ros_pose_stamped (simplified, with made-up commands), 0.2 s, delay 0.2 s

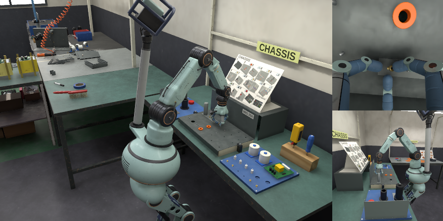R 450 103 38, 0 0 -100, 38 93 0, 21, tips 0 -19 133, 16 9 133, -16 9 132. Base. Camera -599 -1187 961, 40 80 -45, 90 -44 0
pose: {position: {x: 0.4497, y: 0.1028, z: 0.0380}, orientation: {x: 0.191, y: 0.982, z: 0.000, w: 0.000}}
gripper: {position: 0.0206}
thumb: {thumb_x: 0.0000, thumb_y: -0.0186, thumb_z: 0.1329}
index: {index_x: 0.0159, index_y: 0.0090, index_z: 0.1326}
middle: {middle_x: -0.0156, middle_y: 0.0091, middle_z: 0.1323}
base: {forward: 0.0000, left: 0.0000, turn_left: 0.000}

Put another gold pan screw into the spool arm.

pose: {position: {x: 0.4513, y: 0.1009, z: 0.0401}, orientation: {x: 0.191, y: 0.982, z: 0.000, w: 0.000}}
gripper: {position: 0.0204}
thumb: {thumb_x: 0.0000, thumb_y: -0.0181, thumb_z: 0.1328}
index: {index_x: 0.0156, index_y: 0.0095, index_z: 0.1326}
middle: {middle_x: -0.0157, middle_y: 0.0092, middle_z: 0.1322}
base: {forward: -0.0001, left: 0.0000, turn_left: 0.000}
